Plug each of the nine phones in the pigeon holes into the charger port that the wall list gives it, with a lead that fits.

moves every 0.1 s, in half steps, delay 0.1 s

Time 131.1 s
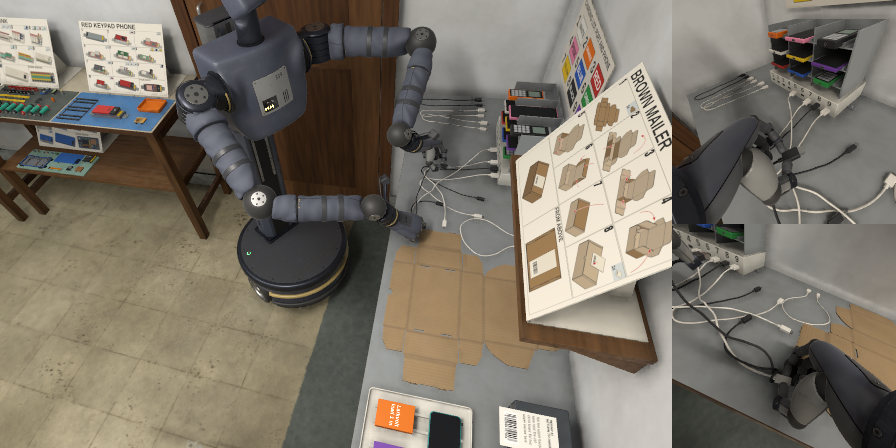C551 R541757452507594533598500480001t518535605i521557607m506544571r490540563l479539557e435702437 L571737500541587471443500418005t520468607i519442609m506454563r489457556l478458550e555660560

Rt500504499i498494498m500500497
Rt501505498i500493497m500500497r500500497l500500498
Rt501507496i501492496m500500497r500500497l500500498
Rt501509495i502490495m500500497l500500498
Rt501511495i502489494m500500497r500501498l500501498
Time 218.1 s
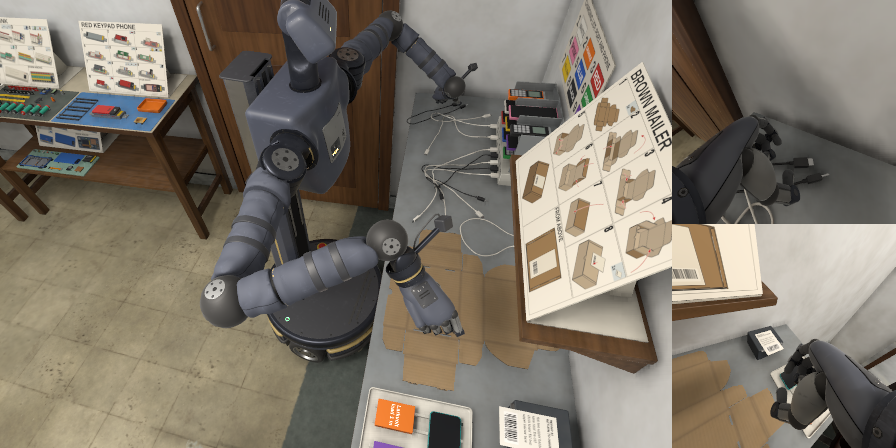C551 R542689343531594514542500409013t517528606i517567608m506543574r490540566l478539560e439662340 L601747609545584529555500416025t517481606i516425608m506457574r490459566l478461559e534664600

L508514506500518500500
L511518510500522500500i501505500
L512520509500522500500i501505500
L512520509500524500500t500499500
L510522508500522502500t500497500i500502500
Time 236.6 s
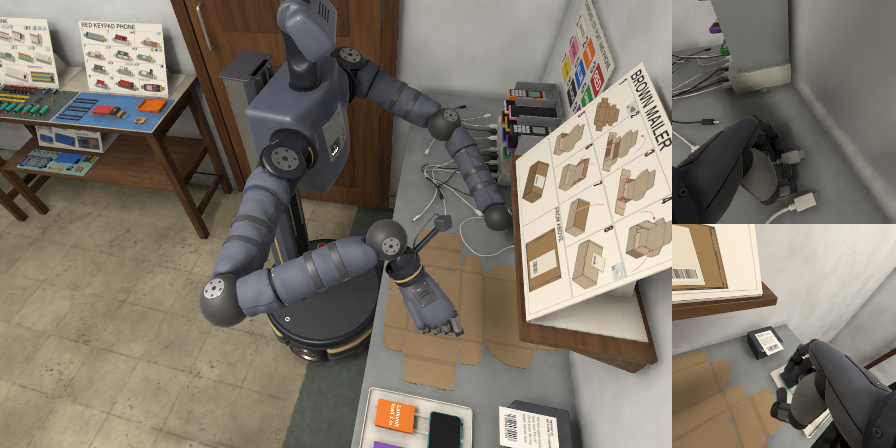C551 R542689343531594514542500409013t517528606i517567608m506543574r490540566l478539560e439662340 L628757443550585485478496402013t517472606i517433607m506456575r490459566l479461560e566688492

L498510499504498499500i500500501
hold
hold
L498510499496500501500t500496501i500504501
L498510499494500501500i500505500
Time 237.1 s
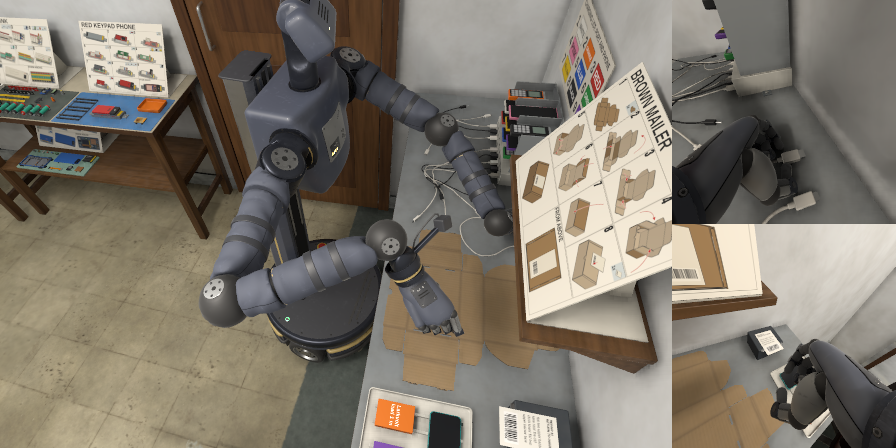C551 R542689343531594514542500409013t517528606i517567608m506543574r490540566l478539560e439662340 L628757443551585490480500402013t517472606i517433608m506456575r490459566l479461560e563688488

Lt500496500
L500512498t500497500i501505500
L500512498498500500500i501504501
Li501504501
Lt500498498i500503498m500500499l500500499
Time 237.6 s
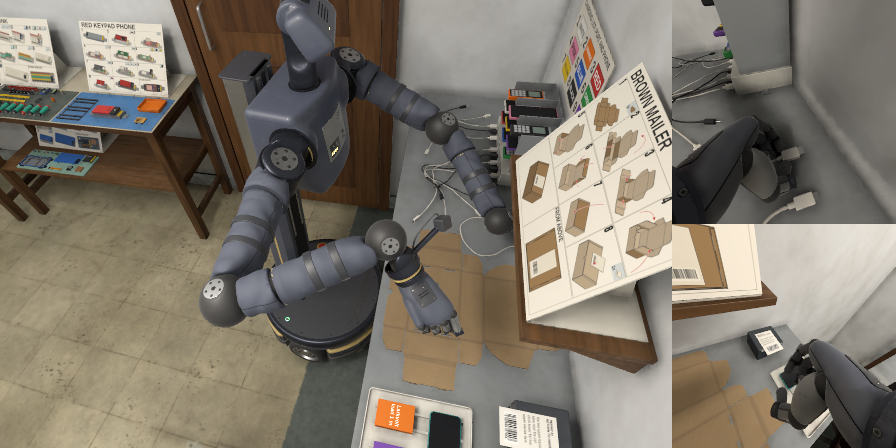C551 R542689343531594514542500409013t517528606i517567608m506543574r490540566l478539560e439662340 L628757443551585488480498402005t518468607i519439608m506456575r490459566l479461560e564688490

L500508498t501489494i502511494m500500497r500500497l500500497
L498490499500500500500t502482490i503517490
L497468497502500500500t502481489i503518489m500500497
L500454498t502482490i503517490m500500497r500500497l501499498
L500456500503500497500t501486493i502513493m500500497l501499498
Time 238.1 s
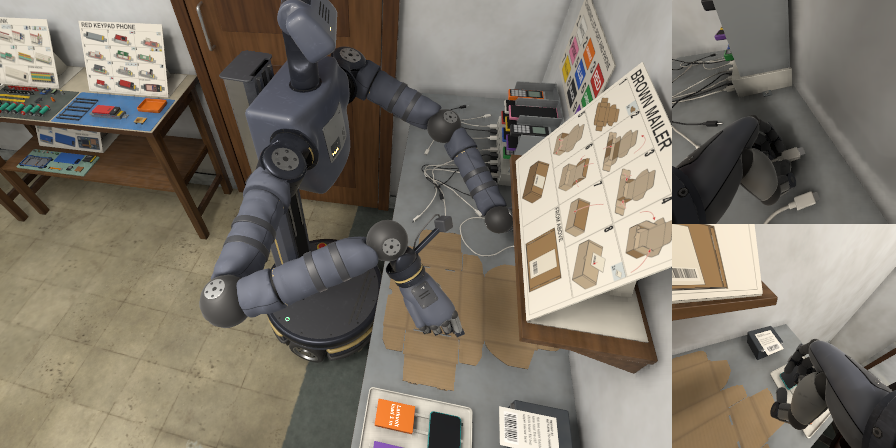C551 R542689343531594514542500409013t517528606i517567608m506543574r490540566l478539560e439662340 L627754443550586488479498402004t518467606i519440608m506456571r491460563l479461557e566686491

L499474502t500491496i501509496m500500497r499500497l501499498
Li502509495m500500497r499500497l500500498
Lm500500497l500500498
Lm500500497r500499497l500500498
L496498501
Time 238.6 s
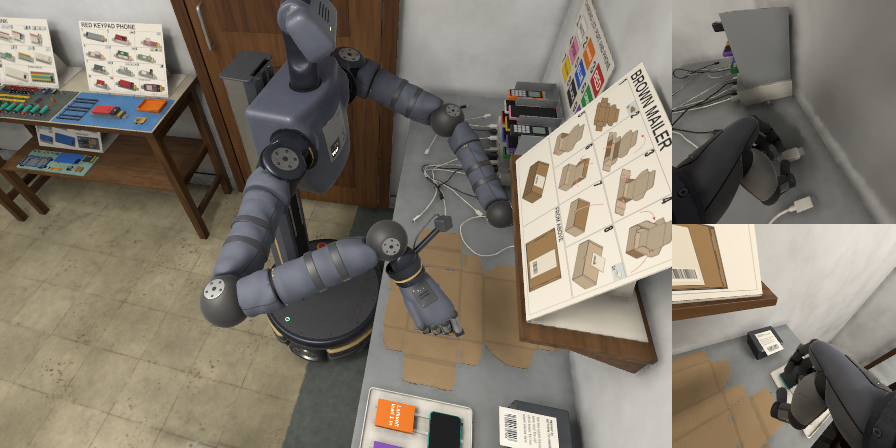C551 R542689343531594514542500409013t517528606i517567608m506543574r490540566l478539560e439662340 L627748443551585489479500402004t518467606i518440608m507456567r490460559l479460554e567683492

L473488506500506498500m500499497r500499498l500499498
L446476513500512498500
L423464520497518497500t501490495i502510495r500499499
L411456523497518497500t501488494i502512493e529462563
L407454526499516496500t502486493i502514492r500498499e524444542
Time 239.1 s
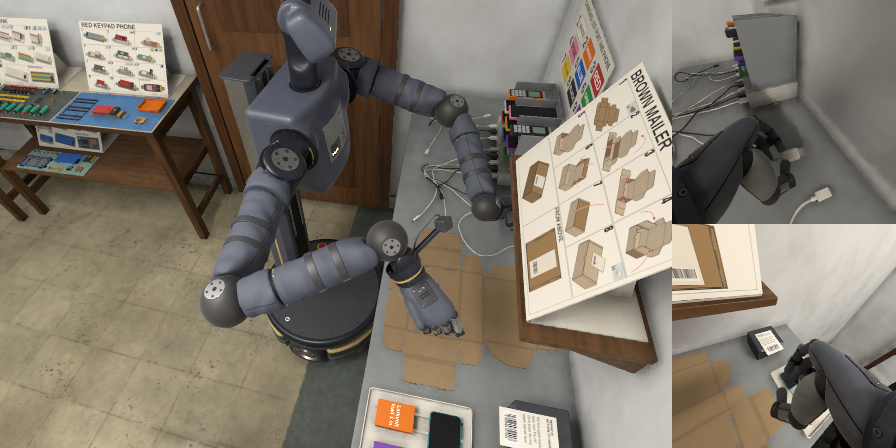C551 R542689343531594514542500409013t517528606i517567608m506543574r490540566l478539560e439662340 L617743445552584484471499404005t518467606i519440608m507455563r490458557l478459551e572680502

L407454524500514498500t502484491i502516490e518442531
L407452524500512498500t502482490i503517489e512436516
L407452526500510498500t502480488i503519487e506428499
Re500504500 L408452528502510500500e503424493
L410448527500510500500e497418486
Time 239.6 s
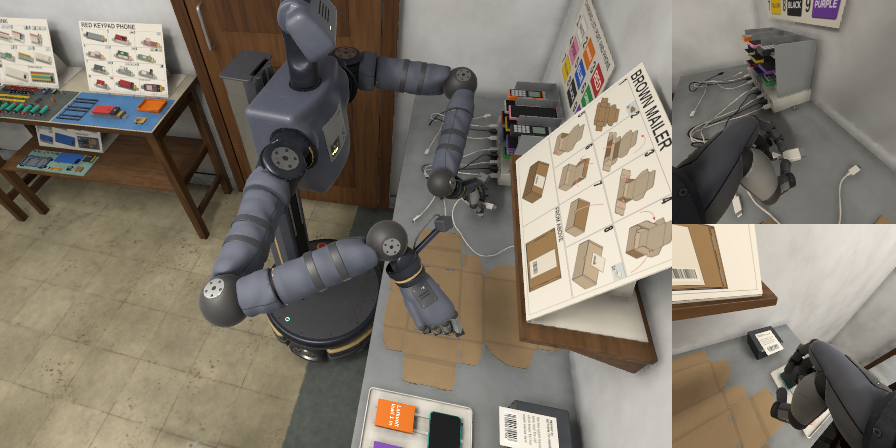C551 R542689343531594514542500409013t517528606i517567608m506543574r490540566l478539560e439661340 L592731452552582476459499409004t518467606i520441608m507455563r490457556l478459551e577664509

L420438527500512498500e487400480
L432424524500514498500e483390488
L450412524500516498500e476386504
L470402521500518498500e476394528
L492396516500518498500e471394550
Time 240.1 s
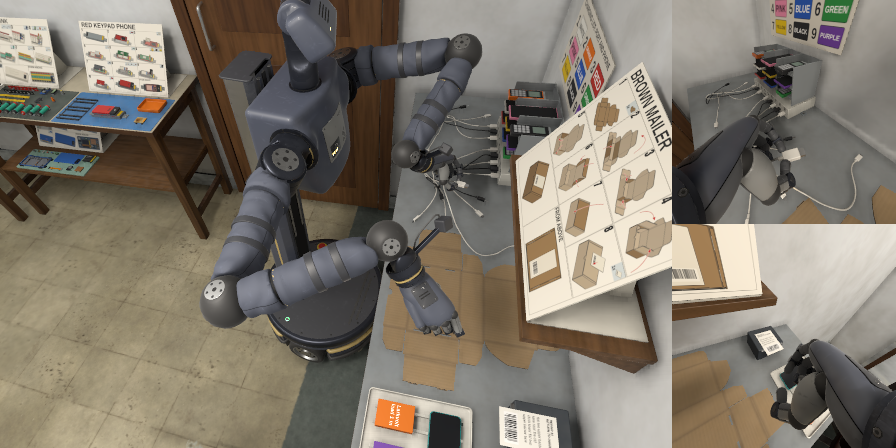C551 R542689343531594514542500409013t517528606i517567608m506543574r490540566l478539560e439662340 L572712458550580468448499415004t518467606i519440608m507455563r490457556l478459551e573638507

L507394513497520497500e455380562
L513394511497520497500t503482490i503517489e446386574
L511394512497520497500t503487493i502513492m500500499l500499499e453420589
L513394511497520497500t502491495i501509495r499499499e464452599
L519396512497520497500r499500499e468468600
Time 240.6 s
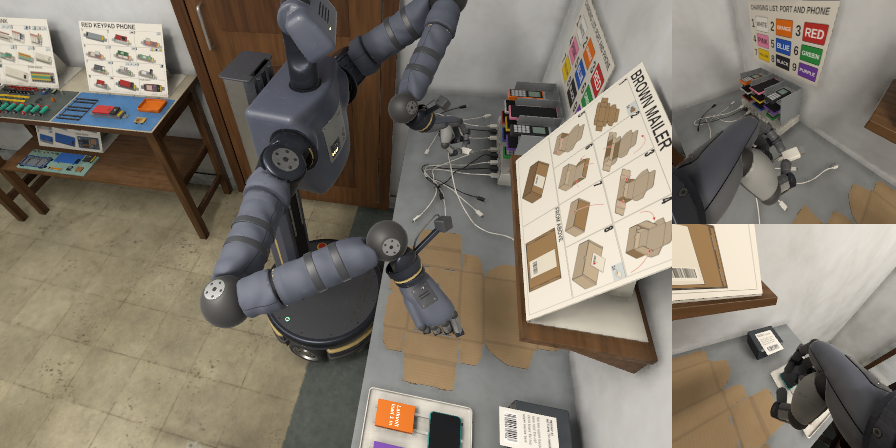C551 R542689343531594514542500409013t517528606i517567608m506543574r490540566l478539560e439662340 L573684462546578458433499426004t519467607i519441608m507455562r490457556l478458551e562611525

L531400509497520497500i499509495e471482595
L540404505497518497500m500500501
L555412499497516497500e490516570
L571422496498516499500e501526555
L585436492498514499500t500490495i501510495r500500501e504524536
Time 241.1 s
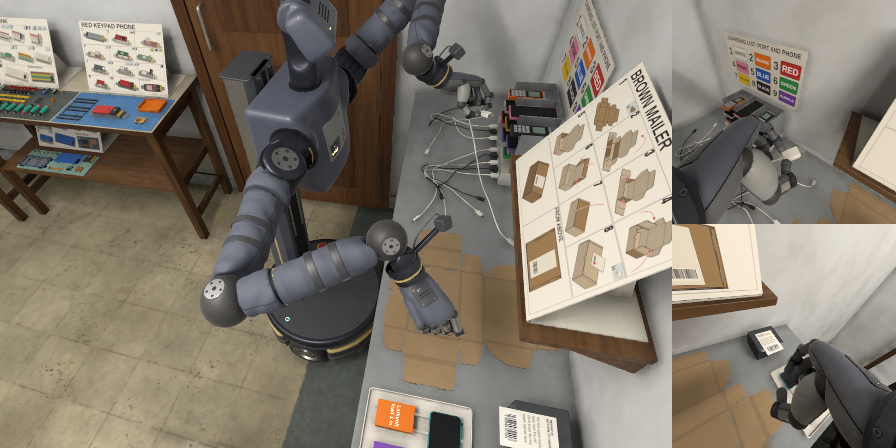C551 R542689343531594514542500409013t517528606i517567608m506543574r490540566l478539560e439662340 L582657463540576448421500439005t519467606i519441608m507455562r489457555l478458550e556608549

L592442489497512497500t501488494i502512494e507516519
L592446489497510497500t501486492i503513492e508514506
L591448487498510499500t501484491i503515491e510512498
L591450487498510499500t501482490i500517489e512510491
L587450488497510497500t503480488i498518487e513506485
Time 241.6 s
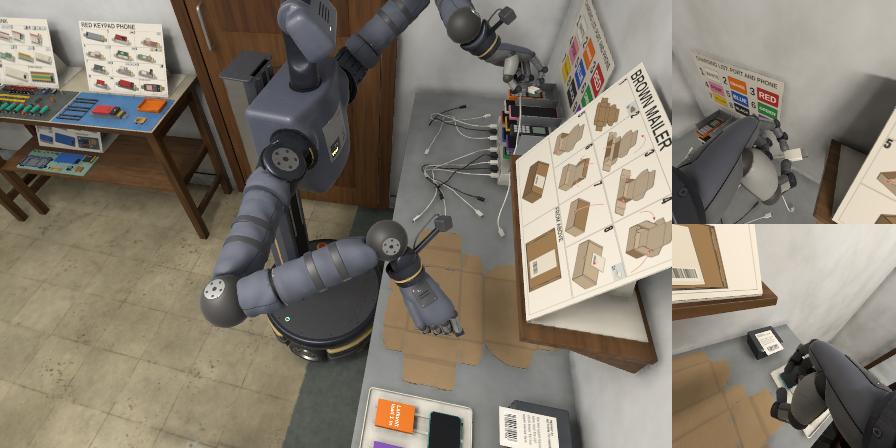C551 R542689343531594514542500409013t517528606i517567608m506543574r490540566l478539560e439662340 L606641460534574443414499448004t518467606i525441608m507455563r490457556l478458550e558612554

L574460491497508497500
L555470491
L529484493500502498500i504518488
Lt502482489i504517489
Lt501484491i503515491
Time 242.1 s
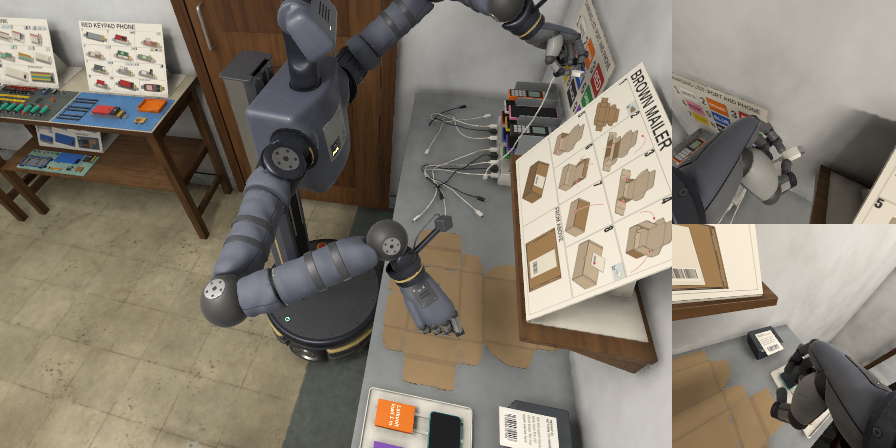C551 R542689343531594514542500409013t517528606i517567608m506543574r490540566l478539560e439662340 L623632457531573440411500454004t520467607i518441608m507455563r490457556l478458550e560614550

Lt500488494i502511494m500500499r500499499
Lt500491495i502509495
Lr500500499
hold
hold
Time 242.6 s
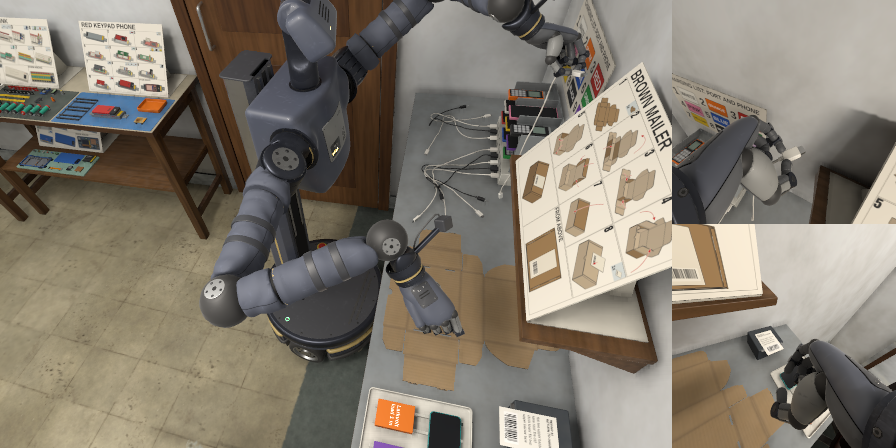C551 R542689343531594514542500409013t517528606i517567608m506543574r490540566l478539560e439662340 L623632457532573440411500454004t519467607i519441608m507455562r490456555l478458550e560614550

hold
hold
hold
hold
hold
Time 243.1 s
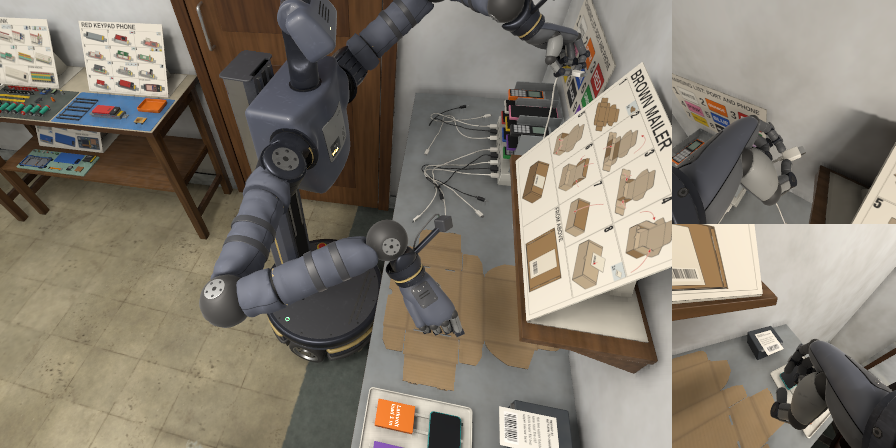C551 R542689343531594514542500409013t517528606i517567608m506543574r490540566l478539560e439662340 L623632457532573440411500454005t519467607i519441608m507455562r490457555l478458550e560614550

hold
hold
hold
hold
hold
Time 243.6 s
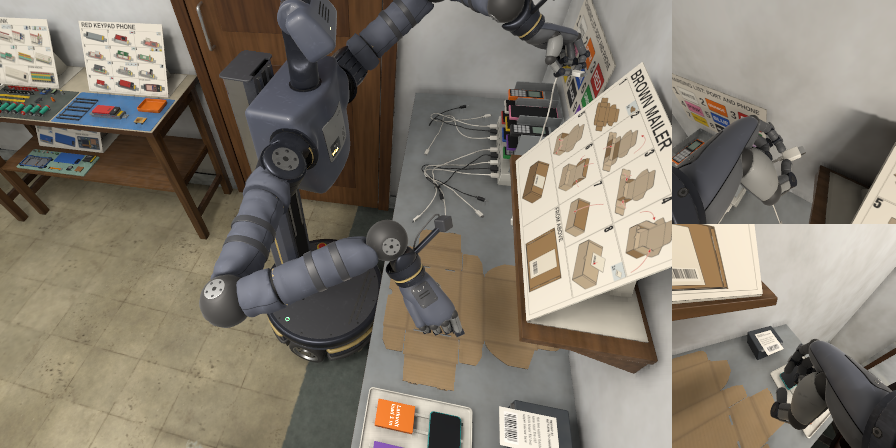C551 R542689343531594514542500409013t517528606i517567608m506543574r490540566l478539560e439662340 L623632457532573440411500454005t519467607i519441608m507455562r490457555l478458550e560614550

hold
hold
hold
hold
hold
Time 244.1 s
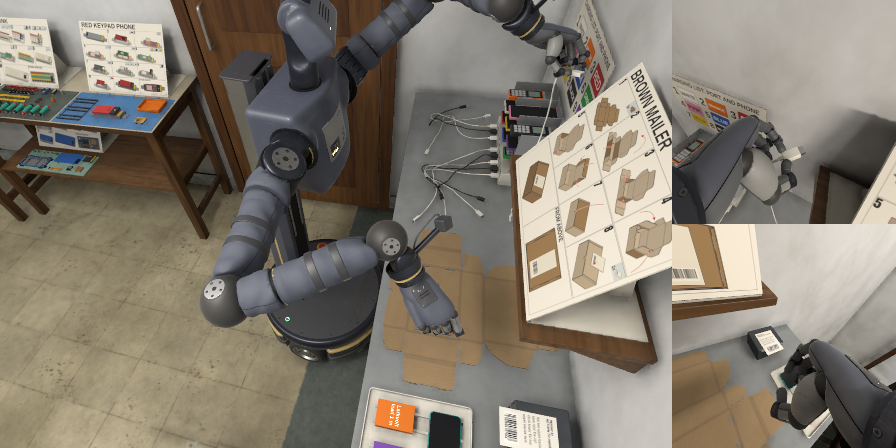C551 R542689343531594514542500409013t517528606i517567608m506543574r490540566l478539560e439662340 L623632457532573440411500454005t519467607i519441608m507455562r490457555l478458550e560614550

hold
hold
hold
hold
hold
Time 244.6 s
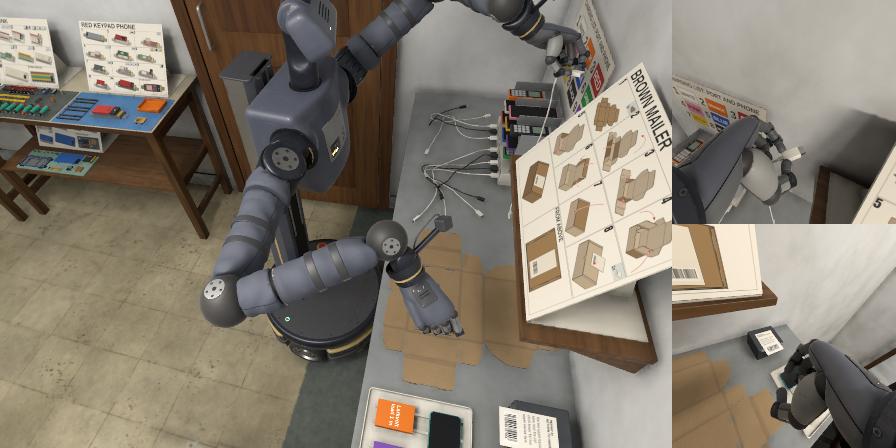C551 R542689343531594514542500409013t517528606i517567608m506543574r490540566l478539560e439662340 L623632457532573440411500454005t519467607i519441608m507455562r490457555l478458550e560614550

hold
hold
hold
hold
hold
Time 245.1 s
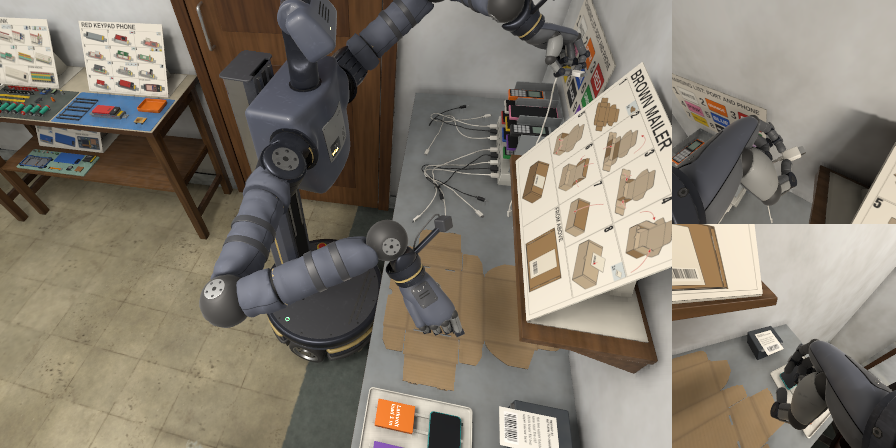C551 R542689343531594514542500409013t517528606i517567608m506543574r490540566l478539560e439662340 L623632457532573440411500454005t519467607i519441608m507455562r490457555l478458550e560614550

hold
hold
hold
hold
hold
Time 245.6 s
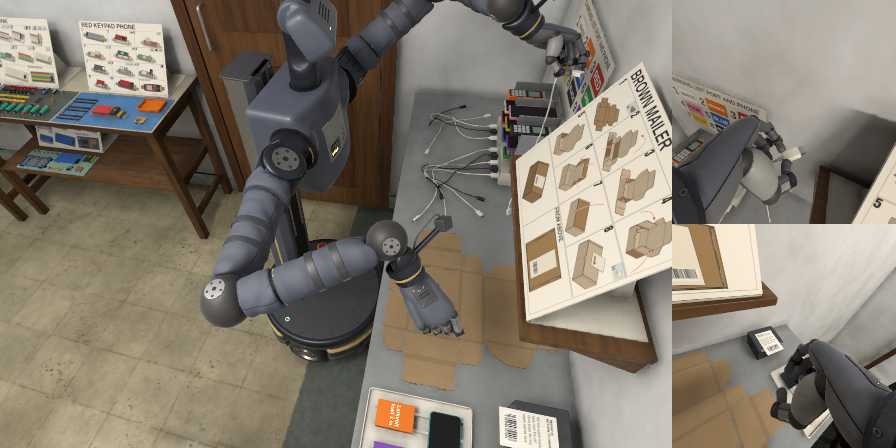C551 R542689343531594514542500409013t517528606i517567608m506543574r490540566l478539560e439662340 L623632457532573440411500454005t519467607i519441608m507455562r490457555l478458550e560614550

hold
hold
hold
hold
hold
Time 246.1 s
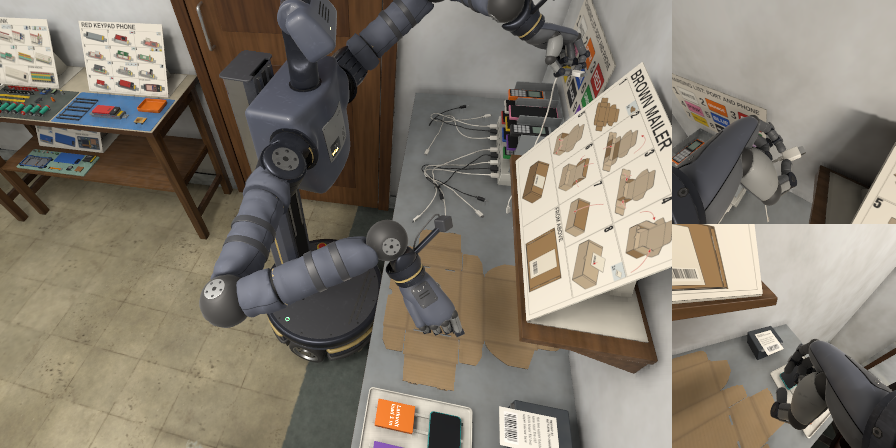C551 R542689343531594514542500409013t517528606i517567608m506543574r490540566l478539560e439662340 L623632457532573440411500454005t519467607i519441608m507455562r490457555l478458550e560614550

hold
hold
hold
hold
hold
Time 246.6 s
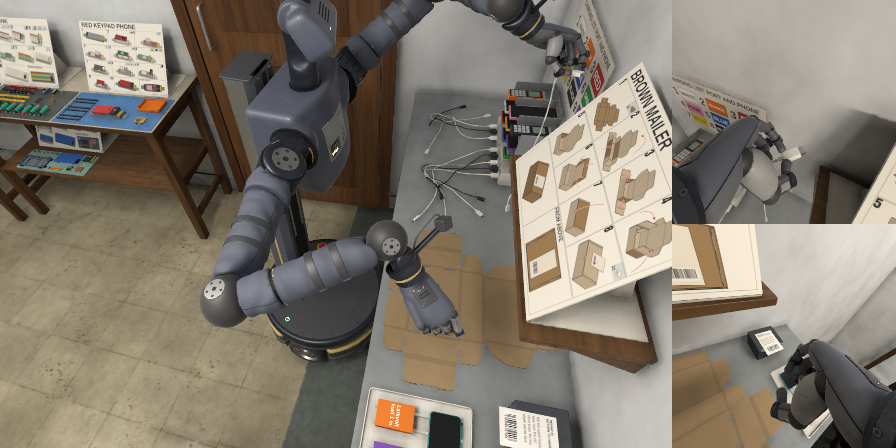C551 R542689343531594514542500409013t517528606i517567608m506543574r490540566l478539560e439662340 L623632457532573440411500454005t519467607i519441608m507455562r490457555l478458550e560614550

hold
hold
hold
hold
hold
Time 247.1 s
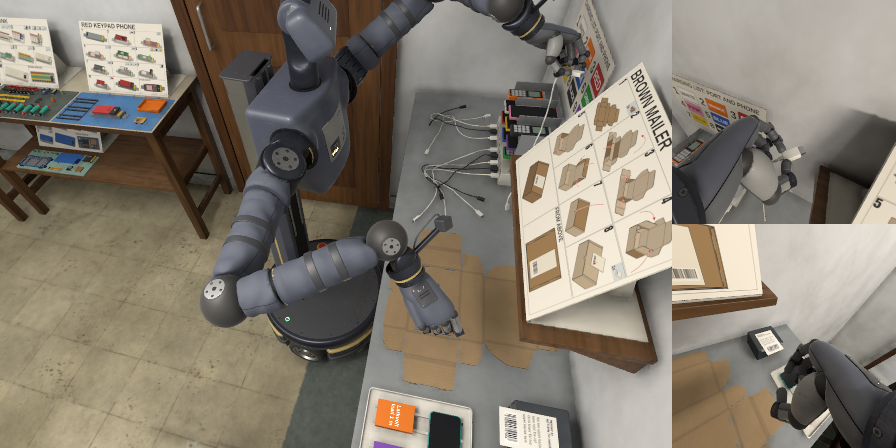C551 R542689343531594514542500409013t517528606i517567608m506543574r490540566l478539560e439662340 L623632457532573440411500454005t519467607i519441608m507455562r490457555l478458550e560614550

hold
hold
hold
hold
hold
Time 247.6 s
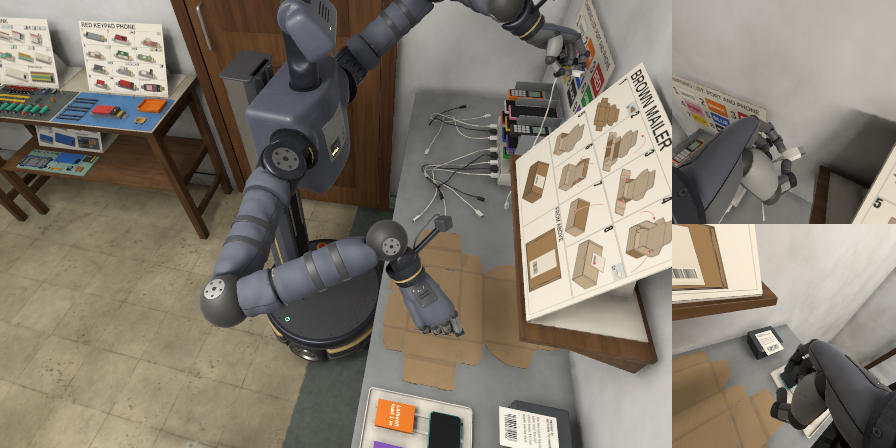C551 R542689343531594514542500409013t517528606i517567608m506543574r490540566l478539560e439662340 L623632457532573440411500454005t519467607i519441608m507455562r490457555l478458550e560614550

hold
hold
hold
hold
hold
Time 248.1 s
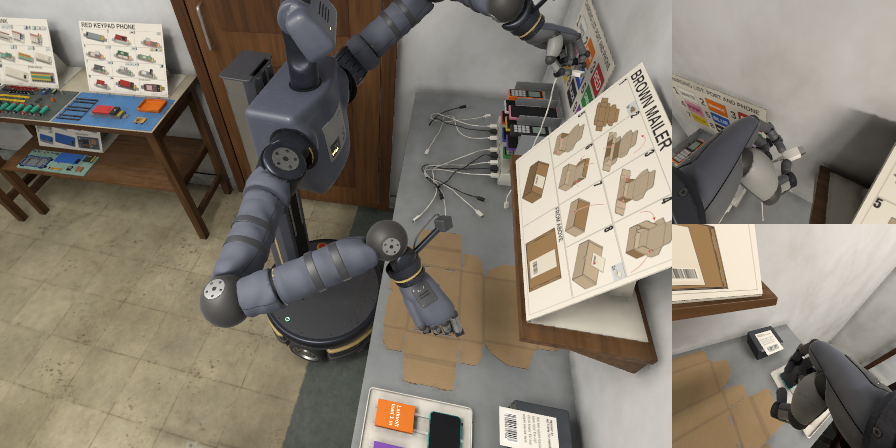C551 R542689343531594514542500409013t517528606i517567608m506543574r490540566l478539560e439662340 L623632457532573440411500454005t519467607i519441608m507455562r490457555l478458550e560614550

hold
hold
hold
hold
L469498501505500503500
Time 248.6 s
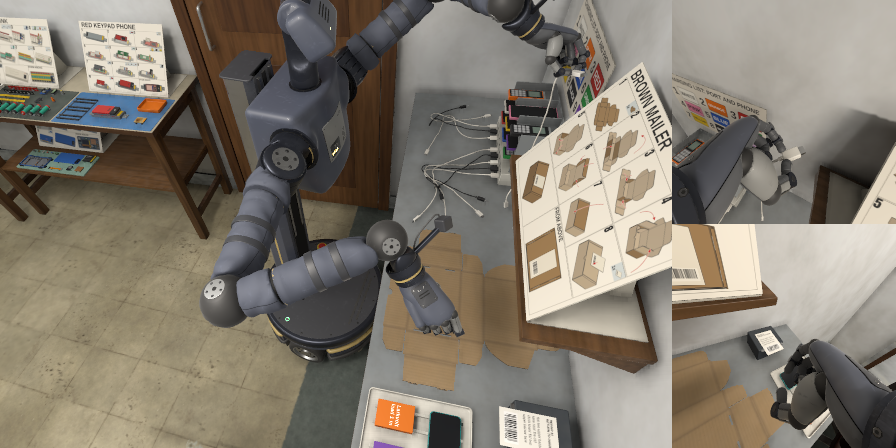C551 R542689343531594514542500409013t517528606i517567608m506543574r490540566l478539560e439662340 L623632457532573440411500454005t519467607i519441608m507455562r490457555l478458550e560614550

L438496500512502507500
L418492499516502508500i502510493m500500501r500500501
L409494499516500508500t500488494i502512492
L408496501517500510500t500486493i502514491e473466490
L410498501519500510500t500484492i501515490
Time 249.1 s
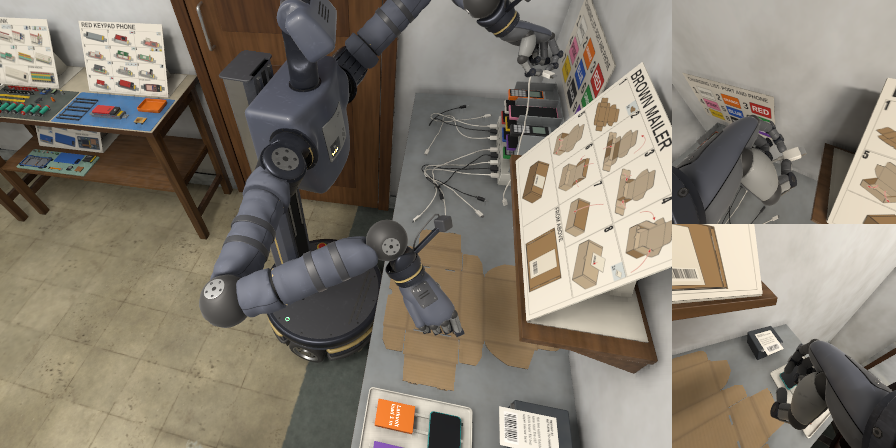C551 R542689343531594514542500409013t517528606i517567608m506543574r490540566l478539560e439662340 L604631458527581448411500454004t519467606i520441608m507455563r490457556l478458550e557609549

L414498502519500510500t501482490i502517488
L417498503517500510500t501480488i504518487
L421500504516500508500t502480489
L425502505514500509500
L428504507514500509500
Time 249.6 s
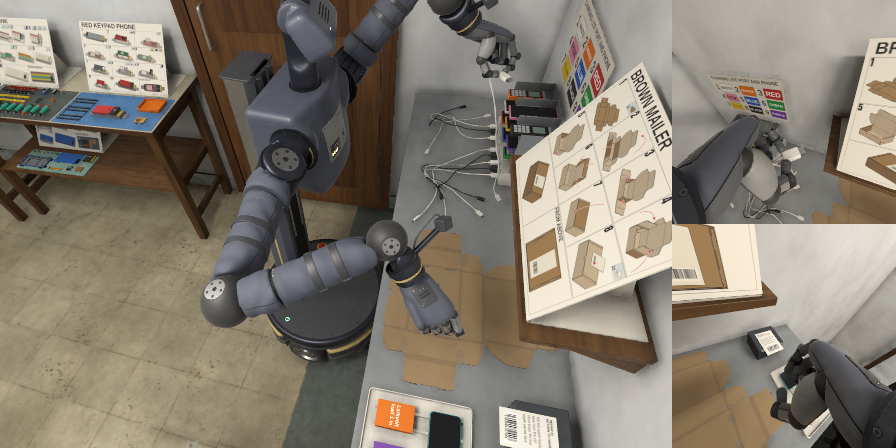C551 R542689343531594514542500409013t517528606i517567608m506543574r490540566l478539560e439662340 L581631459520590462411500454005t519467607i519441608m507455563r490457556l478458550e550601546

L432506508514498509500e476476487
L434506507512498507500e476476487
L436506509512498507500e479480489
L439510512512498507500
L444514517512496507500
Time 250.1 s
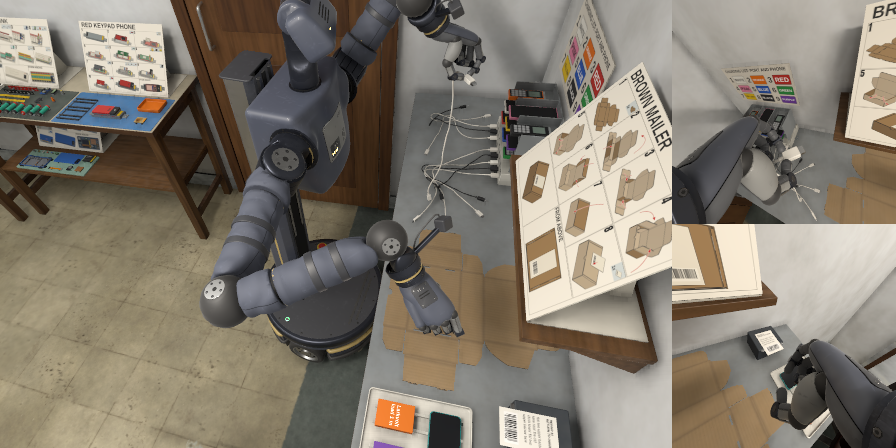C551 R542689343531594514542500409013t517528606i517567608m506543574r490540566l478539560e439662340 L563633462515595473412500452005t519467607i519441608m507455563r490457556l478458550e545595543

L455524527512490507500
L468536538510486506500
L486544546507482504500
L502548551505480505500e502508526
L512552553503480503500e505512530
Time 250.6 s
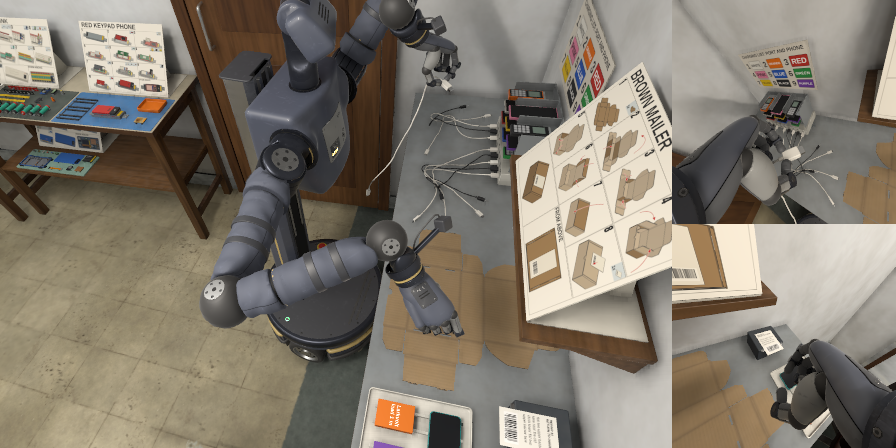C551 R542689343531594514542500409013t517528606i517567608m506543574r490540566l478539560e439662340 L554642472513598482419500442005t519467607i519441608m507455563r490457556l478458550e542594543

L515552554503480503500
L516552558503476503500t501482490i503517489
L516554560503474503500t501484491i503515490r500500499
L519556563503472503500t500487493i502513492m500500499
L521558565503470503500t500489494i502511493e512524532
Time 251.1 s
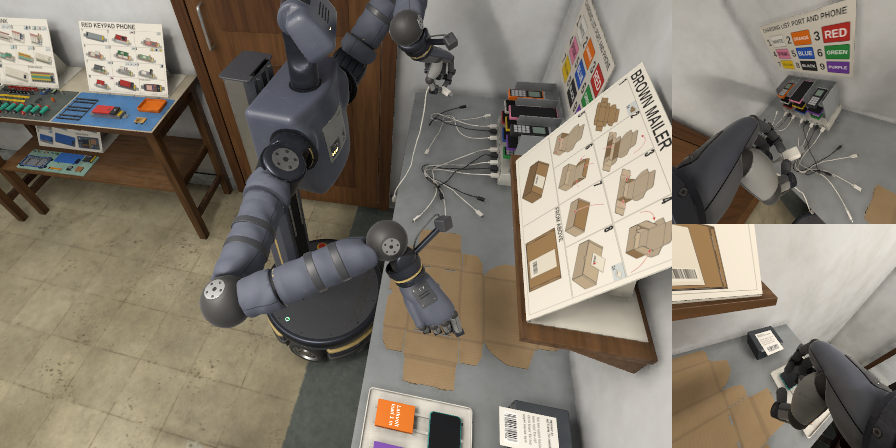C551 R542689343531594514542500409013t517528606i517567608m506543574r490540566l478539560e439662340 L559657487513598487433499426005t519467607i518441608m507455563r490457556l478458550e545599552

L524558566503470503500t500490495i502510494e510526535
L524560568503470503500t500488494i502512493
L528562567502470501500t501486493i503513492m500500501
L532564566502470501500t501484491i504515490
L536566565502474501500t501482490i504517489
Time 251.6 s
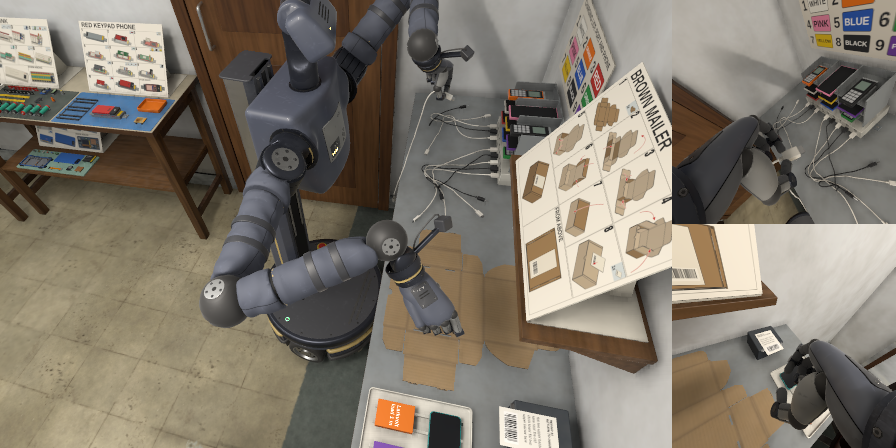C551 R542689343531594514542500409013t517528606i517567608m506543574r490540566l478539560e439662340 L566673505513599492456499410005t519467607i520441608m507455562r490457555l478458550e549608562

L537568561502478501500t501480488i503518487e512548540
L540572556500484500500e507548539
L543572551500490500500
L546574549500494498500
L549576544501498494500
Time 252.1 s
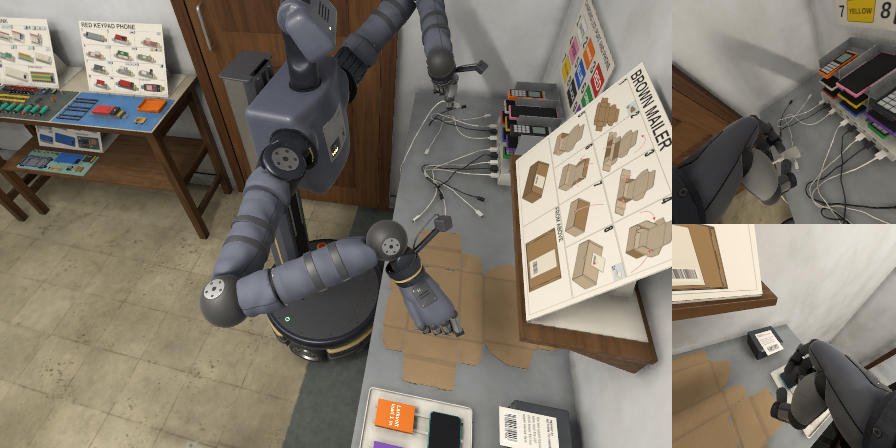C551 R542689343531594514542500409013t517528606i517567608m506543574r490540566l478539560e439662340 L577692521513599495471499404005t519467607i518441608m507455563r490457555l478458550e552622573

L552576539497500488500
L553576535496502484500e503564530
L555576532496502484500e502582534
L556576530496502482500e499586531
L557576532496502482500e494580526
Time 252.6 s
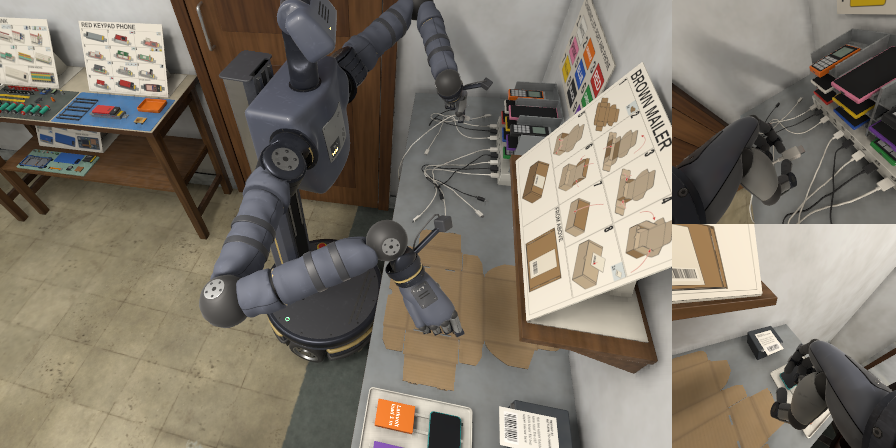C551 R542689343531594514542500409013t517528606i517567608m506543574r490540566l478539560e439662340 L591713531523597492471499404005t519467607i518441608m507455563r490457555l478458550e554639582

L557576532493504481500e487574524
L555578534495504481500e487564522
L552580537496502482500e491546514
L550582539496502484500e497534507
Re500500500 L548580540498502484500e499536502
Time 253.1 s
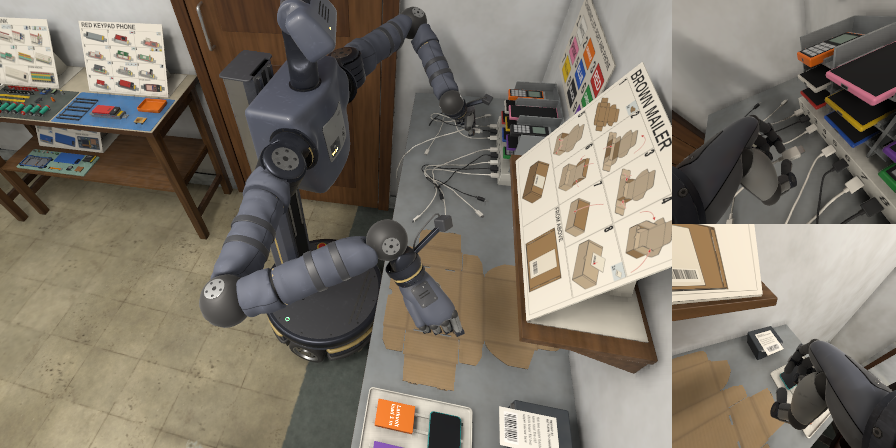C551 R542689343531594514542500409013t517528606i517567608m506543574r490540566l478539560e439662340 L606735540537592488469500405005t519467607i518441608m507455563r490457555l478458550e551657587

L552572529499502488500e510534489
L555560514498502492500e523526476
L555546499e531516468
L548532493
L527516494
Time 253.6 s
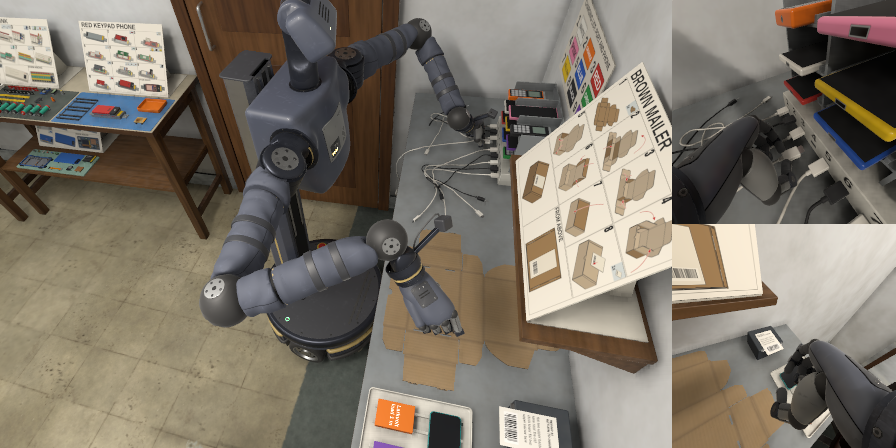C551 R542689343531594514542500409013t517528606i517567608m506543574r490540566l478539560e439662340 L620752545543589487468501405005t519467607i518441608m507455563r490457555l478458550e555664583

L508504498
Lt501482489i504517489
Lt500486492i503513492m500500499
Lt499491495i502509495
hold
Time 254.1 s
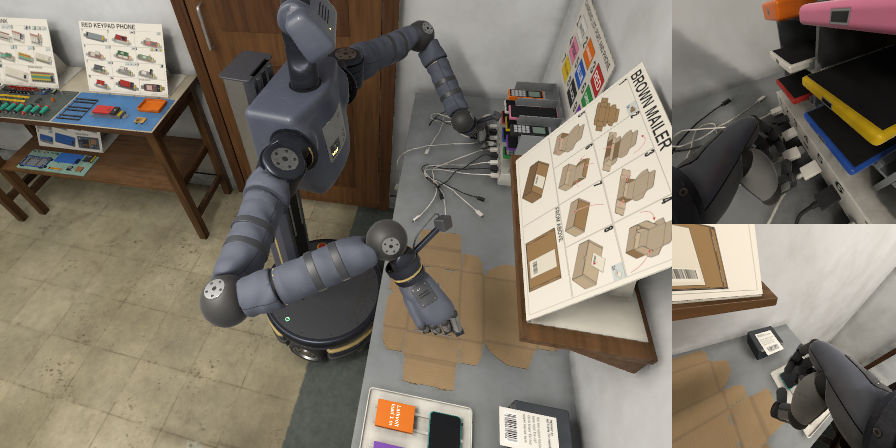C551 R542689343531594514542500409013t517528606i517567608m506543574r490540566l478539560e439662340 L622753545543589487468501405004t519467607i520441608m507455562r490457555l478458550e558665581

L501500498
hold
hold
hold
hold
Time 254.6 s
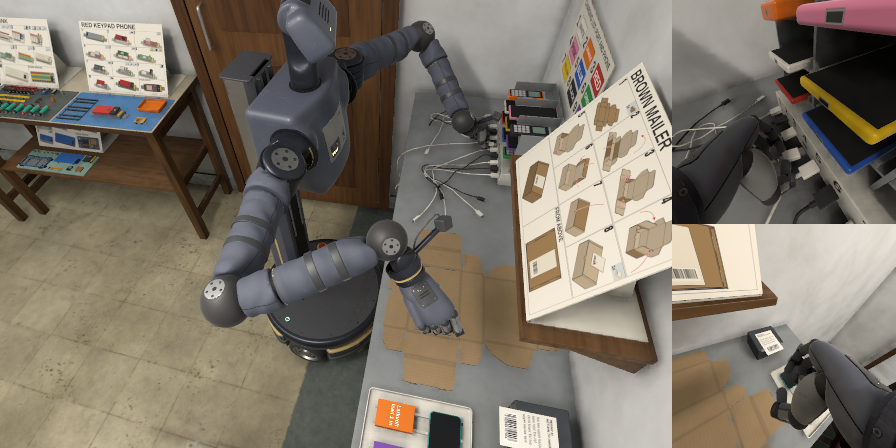C551 R542689343531594514542500409013t517528606i517567608m506543574r490540566l478539560e439662340 L622753544543589487468501405005t518467606i519441608m507455562r490457555l478458550e558665581

hold
hold
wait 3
L479484505
L457468508
L446450505500500502500
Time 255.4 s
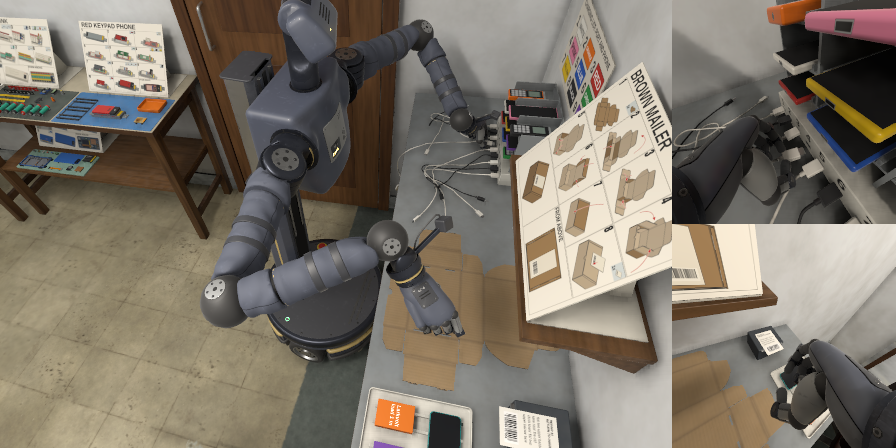C551 R542689343531594514542500409013t517528606i517567608m506543574r490540566l478539560e439662340 L619751545543589487468501405005t518467606i519441608m507455562r490457555l478458550e557665582

L445436494501500506500t501489495i502511494m500500501
L448420481500498510500t501487493i502513492
L452408472501498514500t501485492i502515491
L449404469504498518500t502483491i503516490e491472506
L448404469504498518500t502481489i504518488e498470500
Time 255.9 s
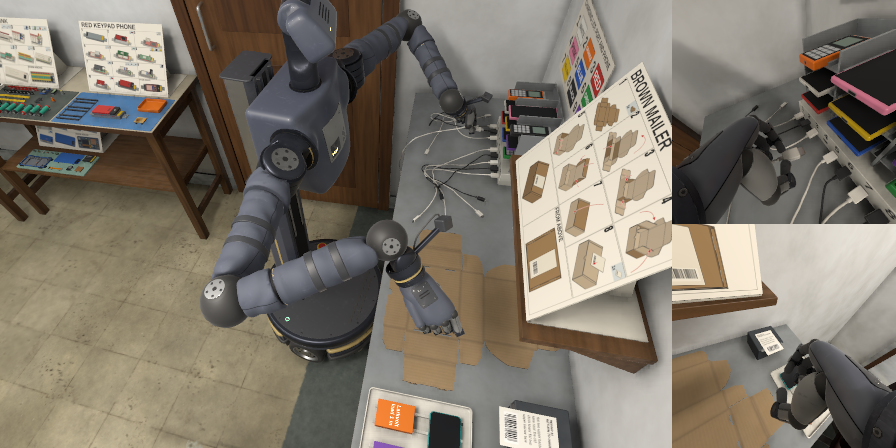C551 R542689343531594514542500409013t517528606i517567608m506543574r490540566l478539560e439662340 L605731541536592488469500405004t518467606i519441608m507455563r490457555l478458550e548660590

L446406470504498518500i503519487e504470493
L444406470507498519500t502480488
L447404467506498517500
L450404464504498516500e519452477
L454406464504498516500e519428469
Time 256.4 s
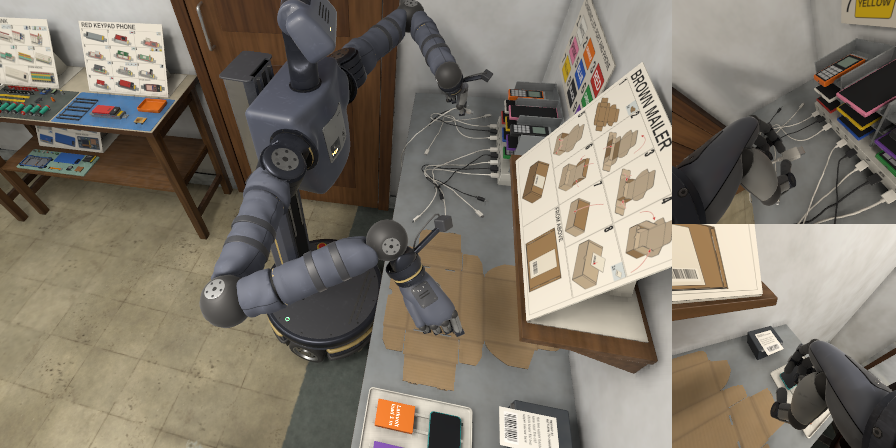C551 R542689343531594514542500409013t517528606i517567608m506543574r490540566l478539560e439662340 L590705533522597493471499404005t518467607i518441608m507455563r490457555l478458550e549652589

L458408461503500514500e514408462
L461412458502504510500e503402460
L464414453501508506500e494400458
L468420450501510504500e486398456
L472424449500512502500e479408456
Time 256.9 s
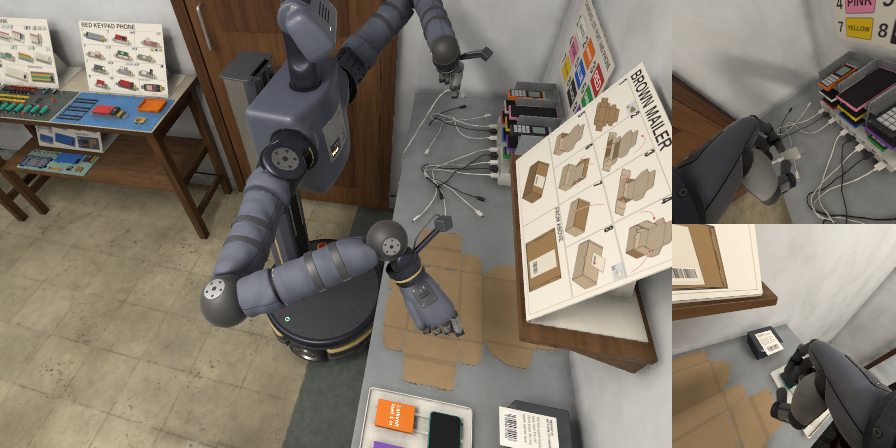C551 R542689343531594514542500409013t517528606i517567608m506543574r490540566l478539560e439662340 L579682523514599494468499405005t518467607i518441608m507455563r490457555l478458550e551630580

L473428449500516500500e481428461
L473430449500516500500t502481489i504517488
L476434450500516498500t501486493i503514492m500500499
L480438451498518499500t501487493i503513492
L484444450498518499500i503512493
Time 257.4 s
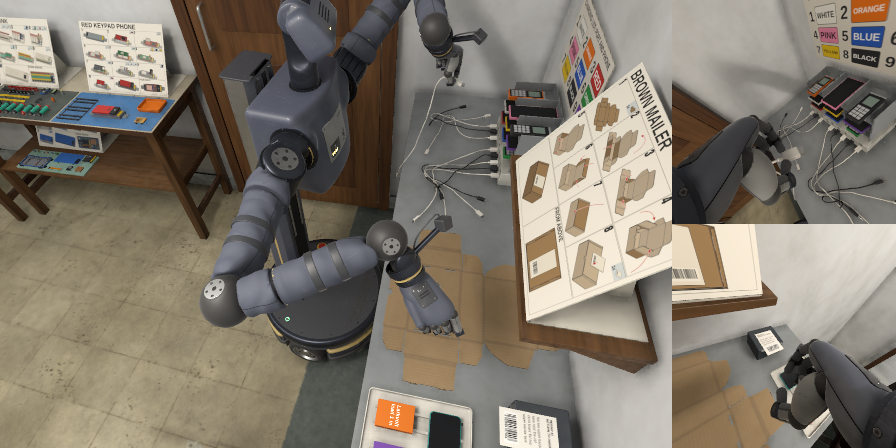C551 R542689343531594514542500409013t517528606i517567608m506543574r490540566l478539560e439662340 L571663509514599493455500411005t518467607i518441608m507455562r490457555l478458550e547611569

L487448452498518499500t501491496i501509495
L488450451500520498500e489468470
L489452453500520498500
L489454453498518499500t501490495i501510494m500500501
L489456453498518499500t501491495i501508495
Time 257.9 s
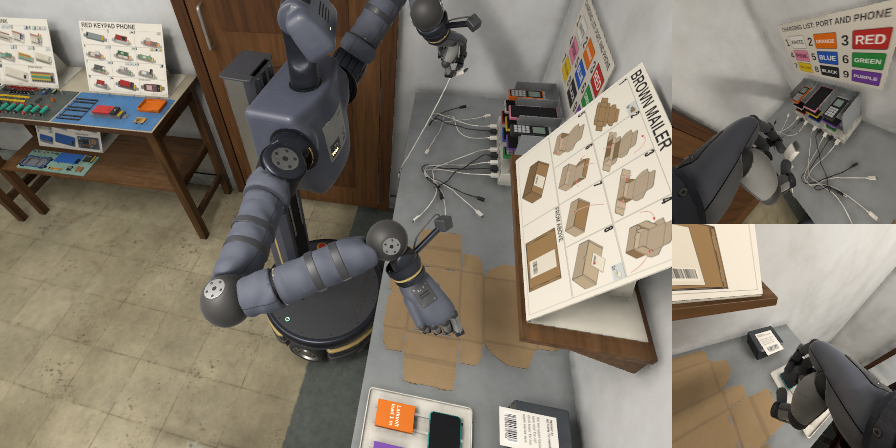C551 R542689343531594514542500409013t517528606i517567608m506543574r490540566l478539560e439662340 L568649496514598489440500420004t518467607i519441608m507455562r490457555l478458550e544602561

L489458455498518499500t500491496i501507497l500500501
L492464457498516499500t500492497i501506498
L492468459498514499500t498501503i499500504m500501512r500503511l501503509
L492470459500514498500t499499502i500501503e492482473
L493474461500514498500t499498502l501502507e492484475
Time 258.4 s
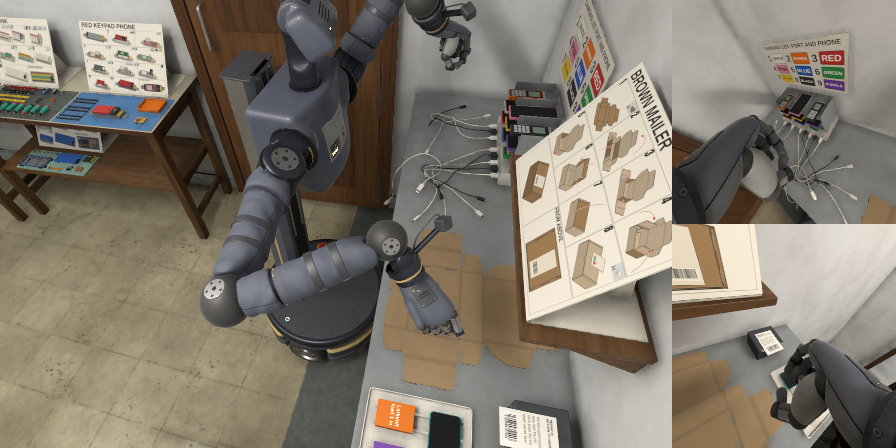C551 R542689343531594514542500409013t517528606i517567608m506543574r490540566l478539560e439662340 L565639484513598485429499430000t518460605i519448607m507457569r490459561l478460555e543598553

L494484477498510500500t501495498i501504498m499500502r500500502e496492484
L498494492t501493496i501506496m500500497r500500497l501500497
L502500501500500500500t500498498i500503498l501500497
Lt500498499m500500497r500500497
L500500500i500502499m500500497r500500497l500500498
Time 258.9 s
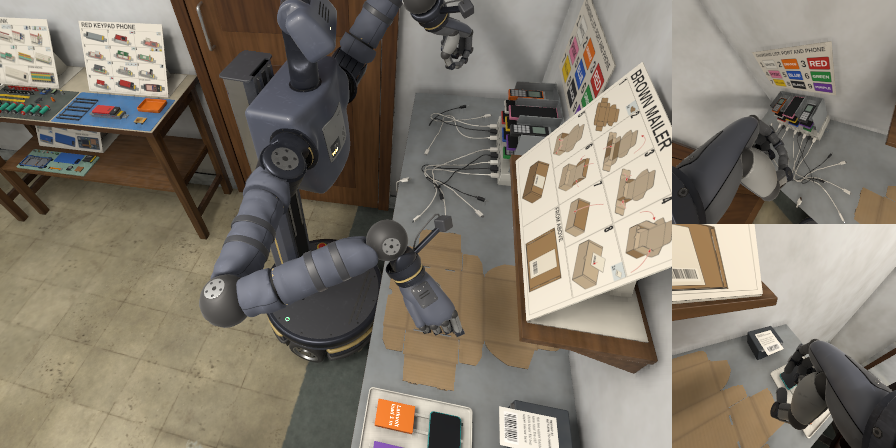C551 R542689343531594514542500409013t517528606i517567608m506543574r490540566l478539560e439662340 L565636479513598485425499434000t518459606i519448607m507456571r490460563l479461557e542595550

Lt500498499m500500497r500499498l500499498
L499496494500502500500
L494484477500508500500i500501499r500499499
L490474459500514498500
L491474455500514498500
